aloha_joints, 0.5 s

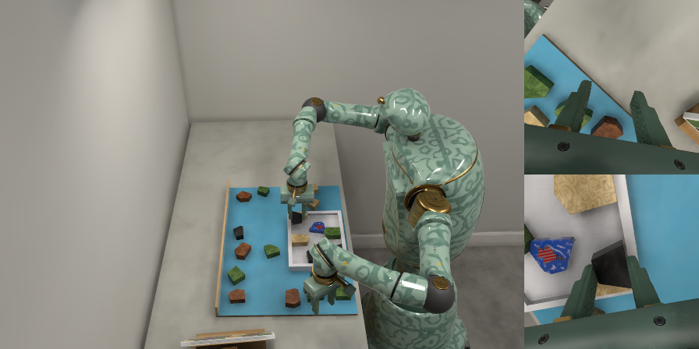R joints 113 7 -102 91 -108 95 -38, 470 25 75, 0 0 -100, 100 1 0, 34. L joints 112 85 -93 114 134 -118 13, 409 438 105, 0 0 -100, 83 56 0, 46. Torso joints 256. Base. Camera 518 1443 1379, 4 -78 -62, -100 -2 -4
[1.947, 1.490, -1.631, 1.988, 2.331, -2.060, 0.221, 0.41, 1.964, 0.123, -1.777, 1.582, -1.880, 1.667, -0.660, 0.31, 0.256, 0.000, 0.000, 0.000]

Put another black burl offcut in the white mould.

[1.947, 1.490, -1.631, 1.988, 2.331, -2.060, 0.220, 0.41, 1.921, 0.120, -1.801, 1.575, -1.905, 1.628, -0.643, 0.28, 0.256, 0.000, 0.000, 0.000]
